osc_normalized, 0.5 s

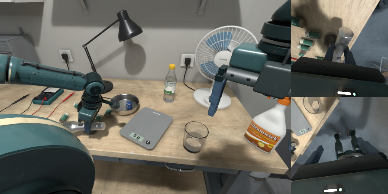R 350 43 319, 0 0 -100, 0 -100 0, 110. L 277 511 64, -14 25 -96, -82 -57 -2, 30. Camera 97 58 494, 63 54 -55, 65 -76 0

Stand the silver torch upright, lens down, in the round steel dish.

[0.000, 0.000, 0.000, 0.000, 0.000, 0.000, -1.00, 0.279, 0.072, 0.282, -0.414, -0.367, 0.057, 1.00]
